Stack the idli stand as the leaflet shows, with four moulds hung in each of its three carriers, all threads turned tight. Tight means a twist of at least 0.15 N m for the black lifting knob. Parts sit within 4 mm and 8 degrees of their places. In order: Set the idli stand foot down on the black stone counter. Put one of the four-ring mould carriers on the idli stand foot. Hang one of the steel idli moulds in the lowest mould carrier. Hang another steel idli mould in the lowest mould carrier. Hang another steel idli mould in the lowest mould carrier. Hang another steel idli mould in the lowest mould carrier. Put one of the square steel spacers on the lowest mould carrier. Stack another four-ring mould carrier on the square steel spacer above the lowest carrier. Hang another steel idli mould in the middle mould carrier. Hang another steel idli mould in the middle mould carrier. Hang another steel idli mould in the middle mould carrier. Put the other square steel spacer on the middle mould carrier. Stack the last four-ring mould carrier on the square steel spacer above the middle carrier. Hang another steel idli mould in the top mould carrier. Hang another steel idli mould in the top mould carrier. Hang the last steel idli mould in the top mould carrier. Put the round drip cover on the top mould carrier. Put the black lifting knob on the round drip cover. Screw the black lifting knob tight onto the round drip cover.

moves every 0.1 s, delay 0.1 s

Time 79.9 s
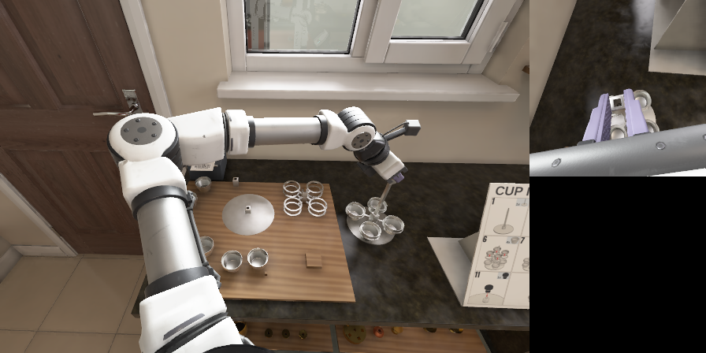C543 R583610363568570520529500404018e457559323 E485543

R499530499
R498530499
R498530499
R498530499
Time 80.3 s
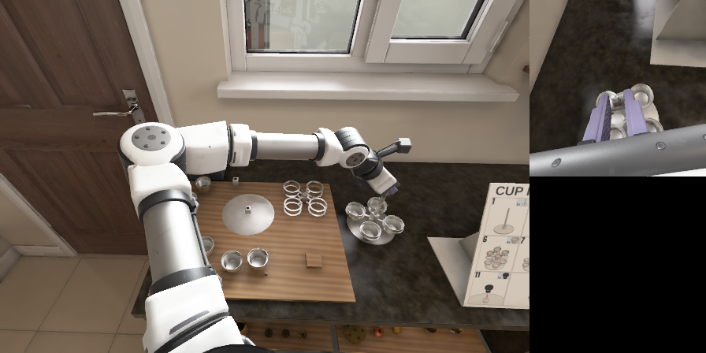C543 R583621363568570520528500404018e458564325 E485543

R498529499500500500500
R498527499
R498522499
R498517499
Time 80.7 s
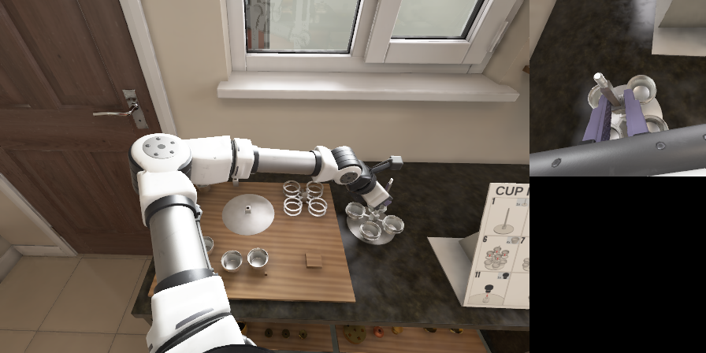C543 R583633363568570520528500404018e459569326 E485543

R498511499
R498506499500500501514
R498503500
hold
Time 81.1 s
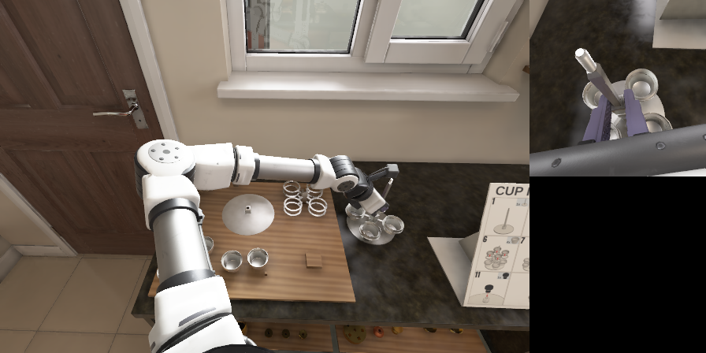C543 R583637363568570520528500404018e459572326 E485543

R498502500
hold
hold
hold
hold
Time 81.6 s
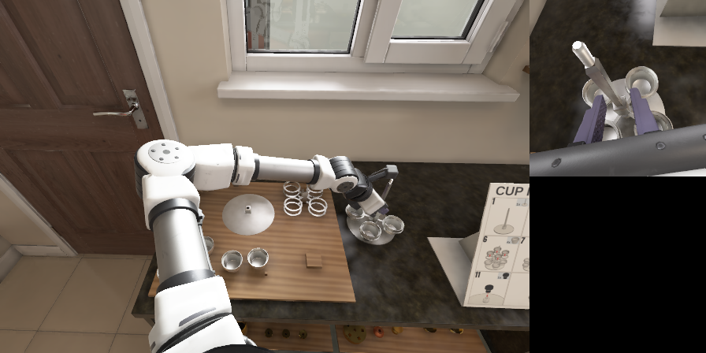C543 R582638363568571520528500404032e459572326 E485543

R497497499
R492492497
R485485496
R479481495
R472483501500502500500
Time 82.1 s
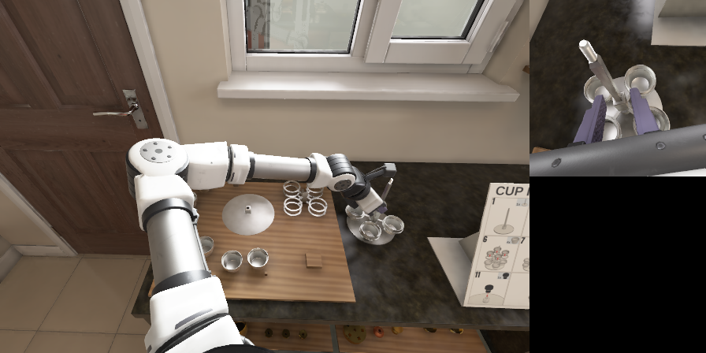C543 R579635362568571520528500404032e456570325 E485543

R467489508500505500500
R462496517499508500500
R458500524499510500500
R455503527500511500500
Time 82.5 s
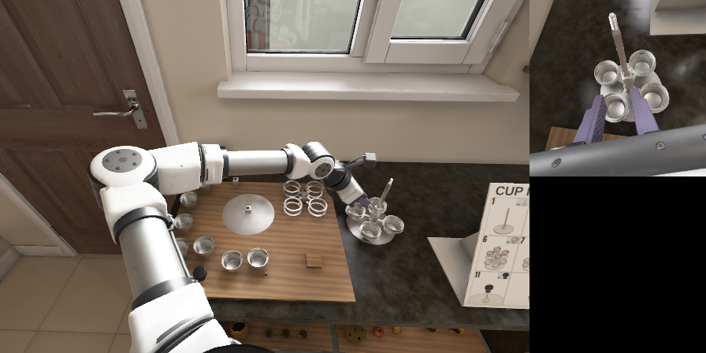C543 R566630365569571516523500403032e445572319 E485543

R455504527500511500500
R455503526500511500500
R456503526500510501500
R461507523500509501500
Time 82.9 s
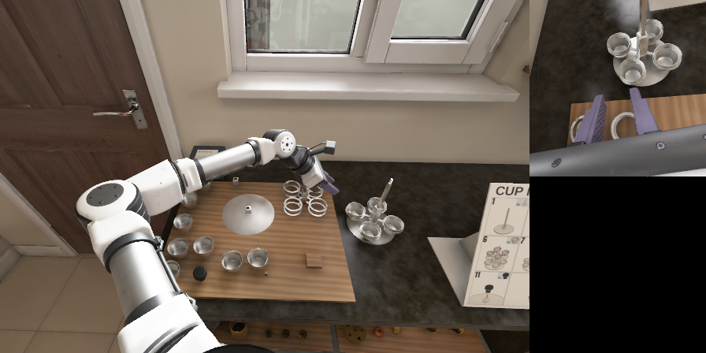C543 R548631376571570505508500400032e438585314 E485543

R469512519500507500500
R481514511500505500500
R492513505
R499508501
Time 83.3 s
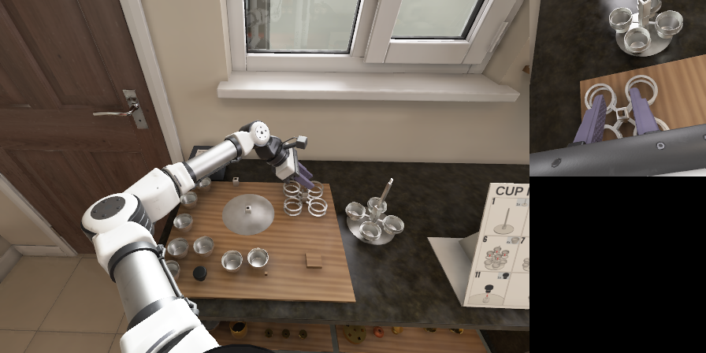C543 R535635384571570498497500400032e438591313 E485543

hold
hold
hold
R500504500
R499509500
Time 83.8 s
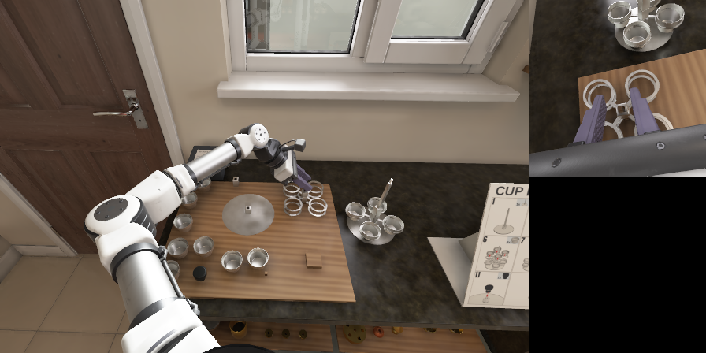C543 R535637384571571497497500400032e439592313 E485543

R499514500
R499517500
R500517500
R500514500
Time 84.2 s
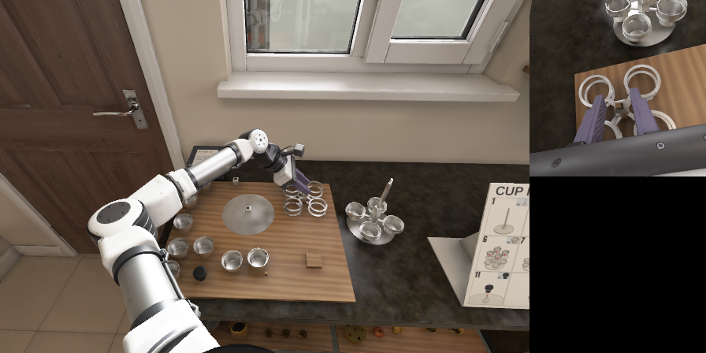C543 R534642384571571498497500400032e439594313 E485543

R500509500
R500505500500500500468
R500503500
R500502500
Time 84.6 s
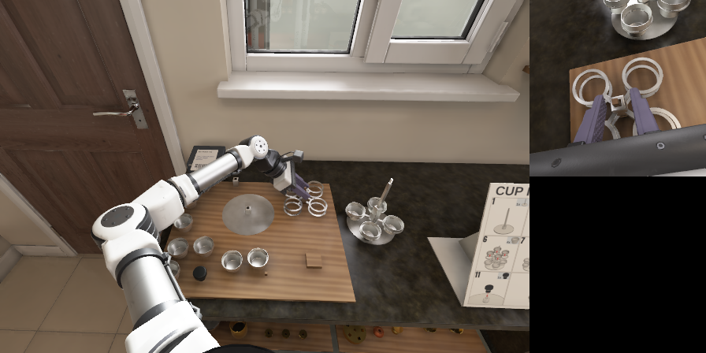C543 R535646384571571497497500400032e439597313 E485543

hold
hold
hold
R500500500
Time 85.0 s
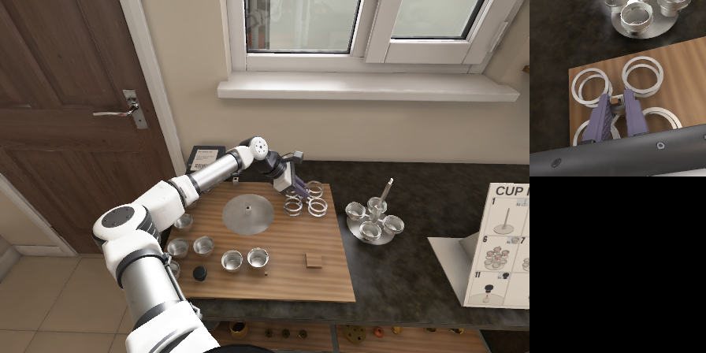C543 R535647384571571498497500400018e440597313 E485543

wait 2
R500495500
R500488500
R500477500
R501469499
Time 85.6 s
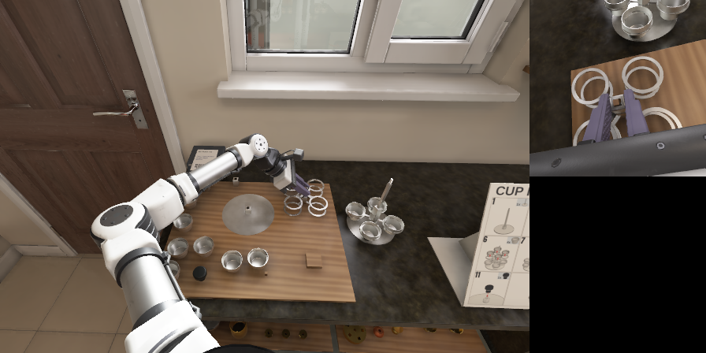C543 R535644384571571497497500400018e439596313 E485543

R506465496500499500500
R512464491500497500500
R522465483500494500500
R529466477500492500500
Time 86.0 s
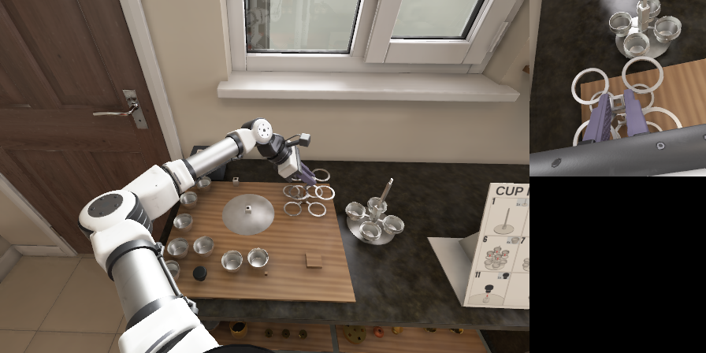C543 R538630382570571500500500400018e438589313 E485543

R535468474500492499500
R536468473500491499500
R536468473500491500500
R536468472500491500500
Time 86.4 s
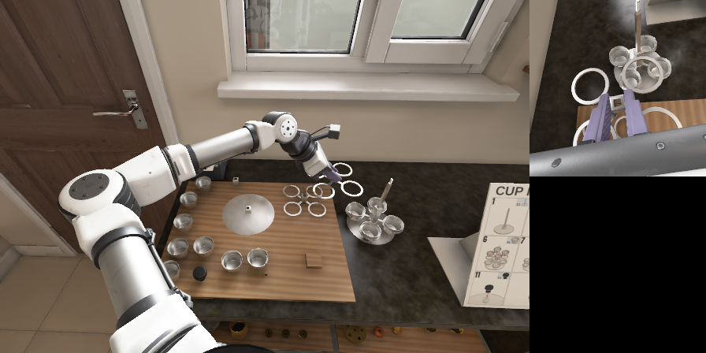C543 R552617371570571509512500401018e437576313 E485543

R537471474500491499500
R537476478500491499500e520452503
R532484485500493500500e522459504
R524492491500495500500e519473504
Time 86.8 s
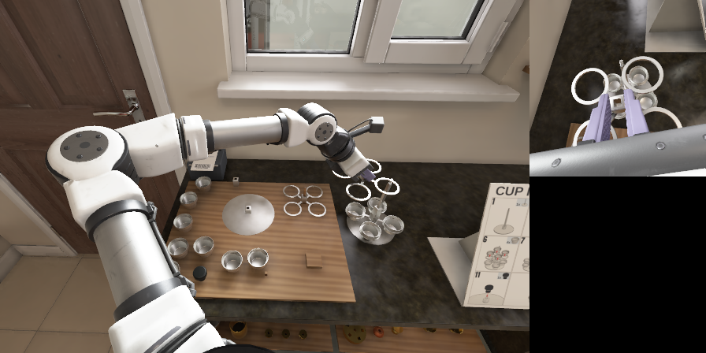C543 R566606361568571518525500403018e443558314 E485543

R513498497500497499500e511488503
R505500499e504496501
hold
hold
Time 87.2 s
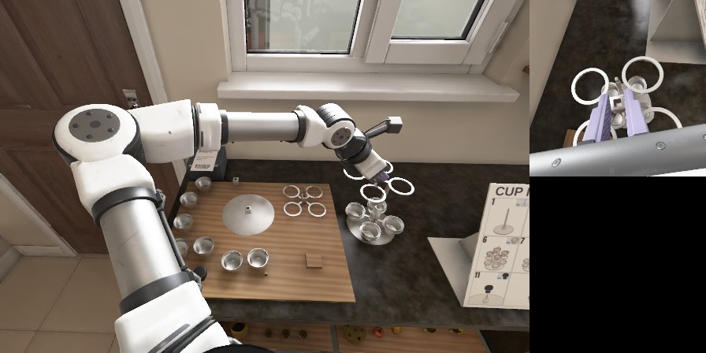C543 R571605360568570520528500404018e448551315 E485543

R502499501
R506499503
R512500504
R516500505
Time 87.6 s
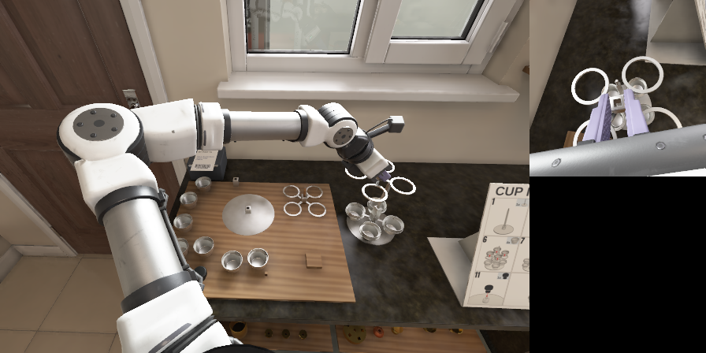C543 R573605360568570520528500404018e449551316 E485543

R518500505
R518500506
R516502505
R512503504
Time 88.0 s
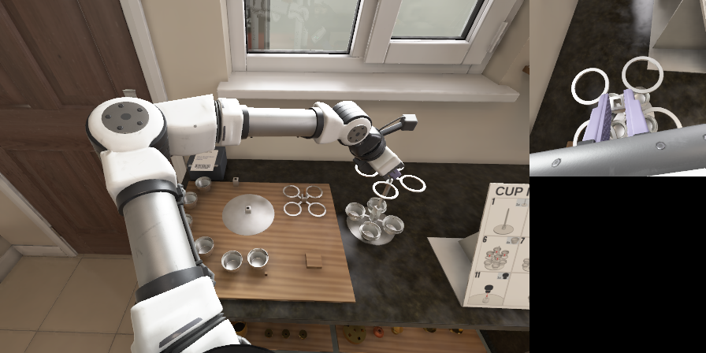C543 R580605363568571520528500404018e456551320 E485543

R507504502
R503506501
R501507500
R500507500
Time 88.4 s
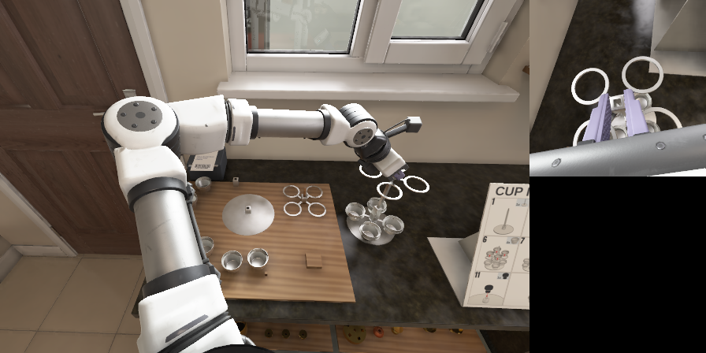C543 R583608363568571520528500404018e459551321 E485543

R500506500
R500505500
R500503500
hold
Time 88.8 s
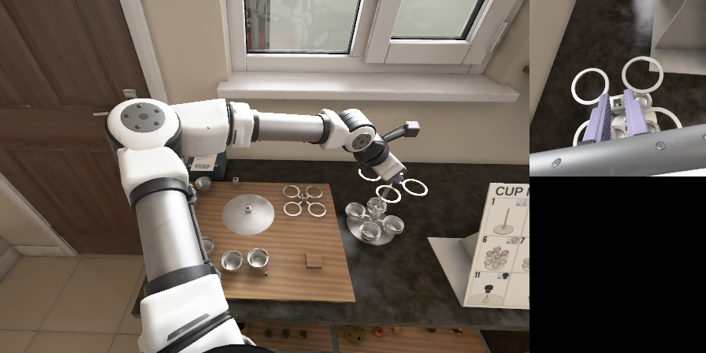C543 R583610363568571520528500404018e459552322 E485543

hold
hold
R500503500
R500508500
R500517500
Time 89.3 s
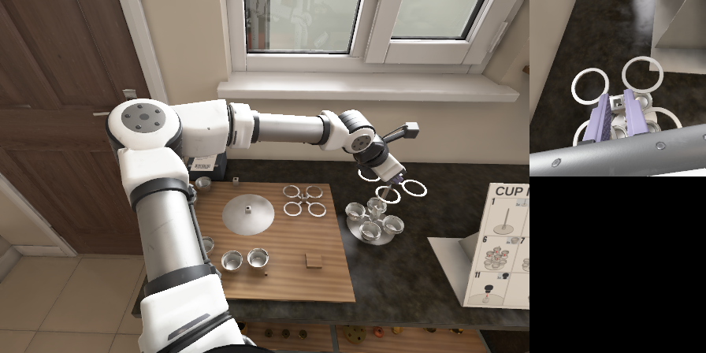C543 R583611363568571520528500404018e459552322 E485543

R499523500
R500529500
R500531500
R499532500
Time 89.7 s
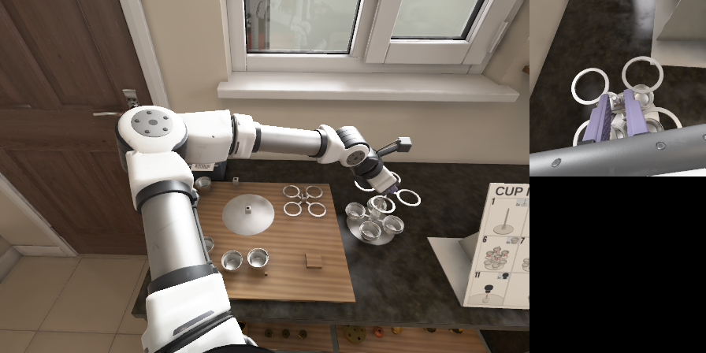C543 R583621363568571520528500404018e460556323 E485543

R499531500
R500526501500499501500
R500520501
R499512500
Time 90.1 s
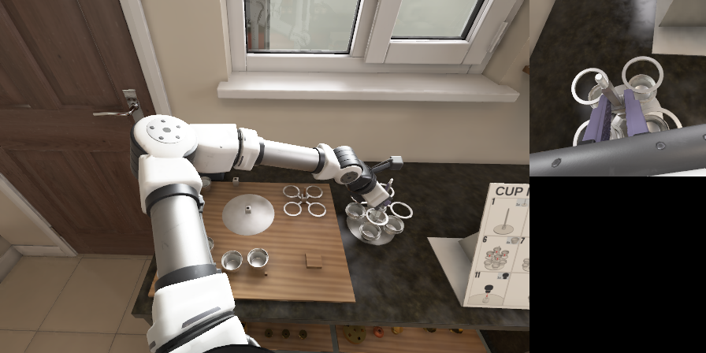C543 R583633363567571520529500404018e462560325 E485543

R499508500500500500514
R500503501
R500502501
hold
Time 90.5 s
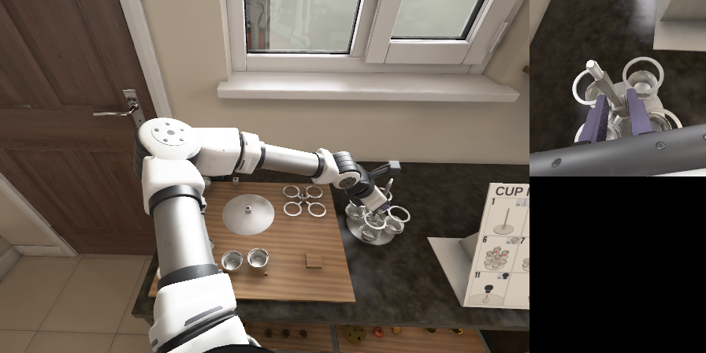C543 R583636364567571520529500404031e462562326 E485543

hold
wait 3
R496496498
R491491497
R483484495
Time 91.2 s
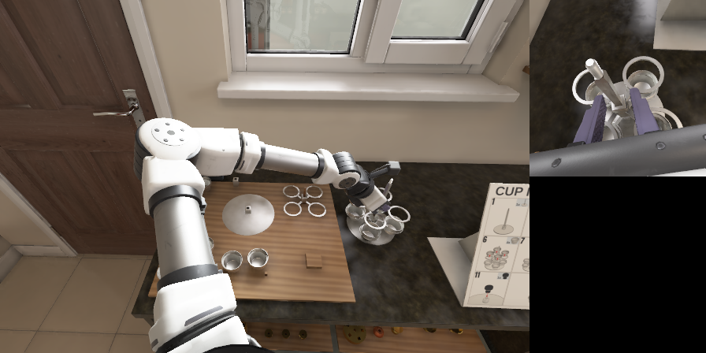C543 R582635363567571520529500404032e462562326 E485543

R475480492500500501500
R464486487499500505500
R456494483497501509500
R449504480495500513500
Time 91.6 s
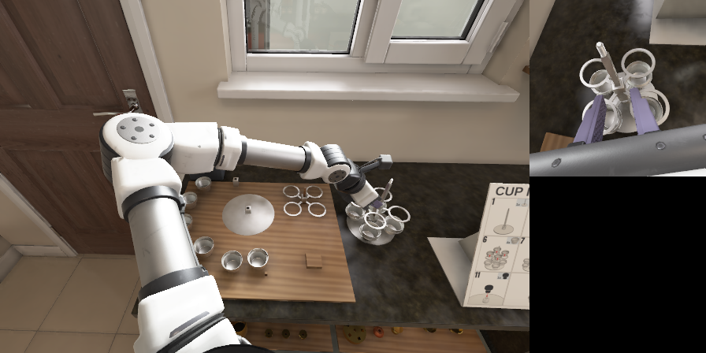C543 R572629360566573521529501404032e453556320 E485543

R445508478495500516500e471494478
R443510477495500517500e471499478
R442510477495500516532e470505477
R441510477494500517500e474498476
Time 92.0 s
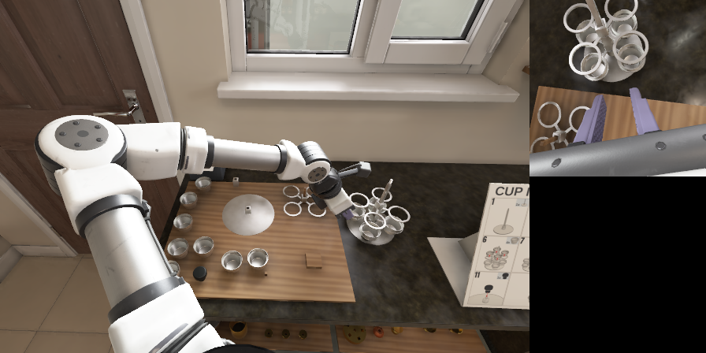C543 R551631352550585516529501404032e441553311 E485543

R441510477494500517500e476500476
R441510477494500517500e478500476
R441510477495500517500e477505476
R441509477495500517500e479503476
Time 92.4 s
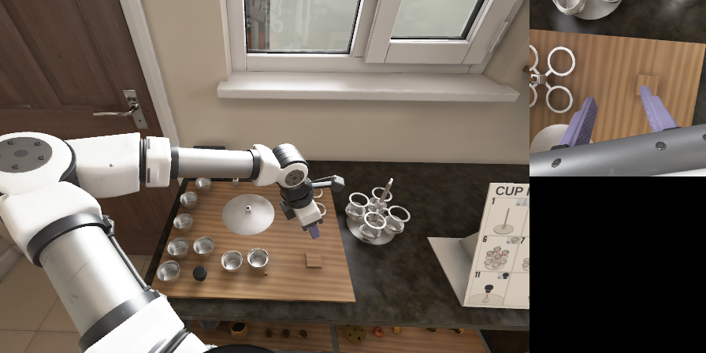C543 R527634342529595509529500404063e431553301 E485543

R442509477495500516500e485496476
R447511479495500515500e488496479
R455514482495500513500e489507485
R471516489497500509500e491513493
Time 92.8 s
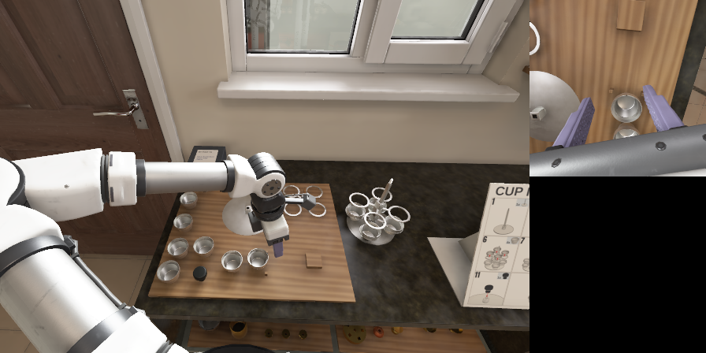C543 R504638333508600503528501404064e423552291 E485543

R487515495
R496509499
hold
hold
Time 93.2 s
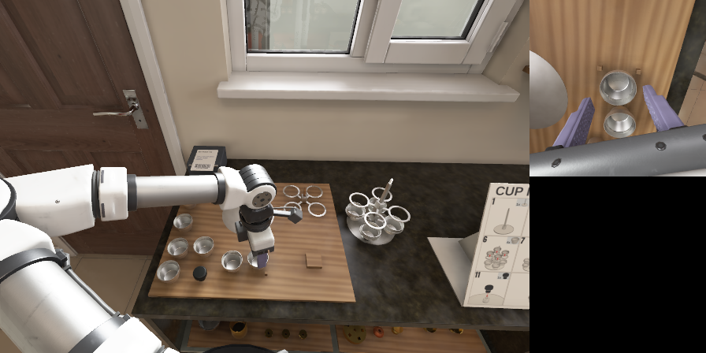C543 R496643330500600501528501404064e421556289 E485543

hold
R501505500
R501511500
R501516500499500501500
R500518500
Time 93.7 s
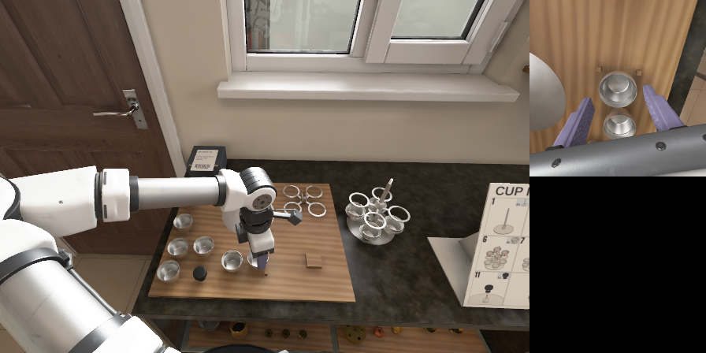C543 R496646330500600501528501404064e421557290 E485543

R500513500
R500507500500500500480
R500503500
R500503500
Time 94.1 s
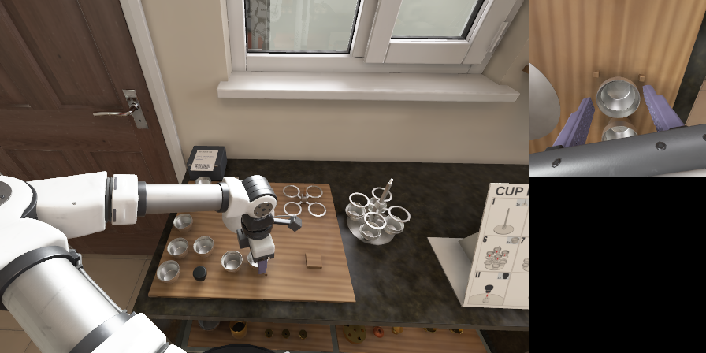C543 R496651330499600500528500404064e422560292 E485543

hold
hold
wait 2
R501496500
R503490501
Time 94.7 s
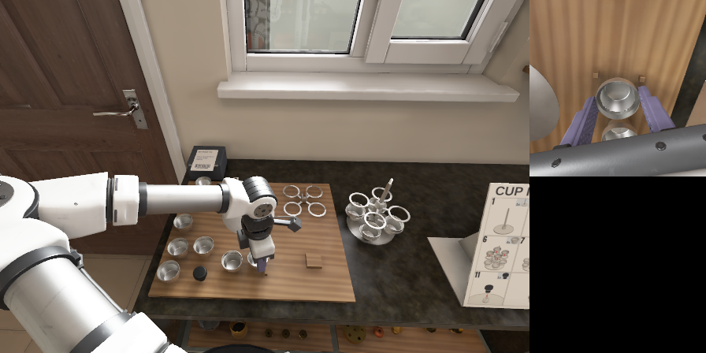C543 R496651330499600500528500404053e422560292 E485543

R512483503
R524479506
R538480510
R547483513
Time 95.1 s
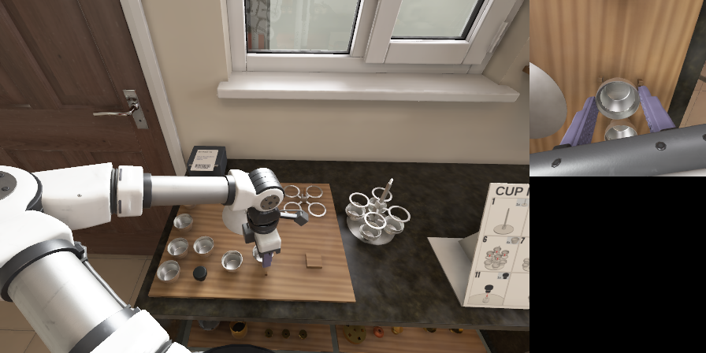C543 R501645332499600500528500404053e424558295 E485543

R552485514501500499500
R553485514
R553485514
R553485513
